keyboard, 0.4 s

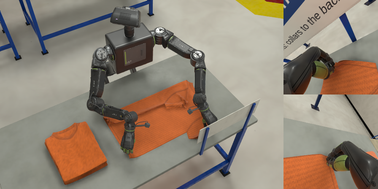R -83 1681 965, 1 100 0, -18 0 -98, 0, tips 15 43 124, 21 54 125, 4 51 125, -12 50 121, -28 53 109. L 393 1674 1112, 2 100 -2, -64 3 77, 0, tips 16 -43 122, 21 -56 125, 4 -54 124, -12 -52 122, -28 -53 109. Base. Camera 1721, -1 77 64, 100 1 0

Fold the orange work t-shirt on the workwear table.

R> f1 s2 e3 z11 thumb -1 -14 1 index 0 8 1 middle 0 10 0 ring 0 10 0 little 0 9 0 L> w1
